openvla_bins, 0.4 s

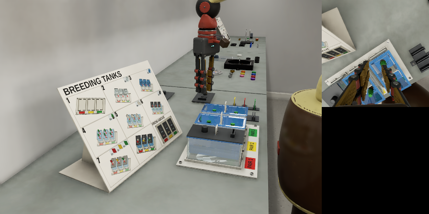R 163 -75 1092, 2 94 33, 76 -23 61, 31. Base. Camera 479, -1 -94 -34

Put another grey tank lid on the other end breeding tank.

140 109 213 130 187 150 61 128 128 128
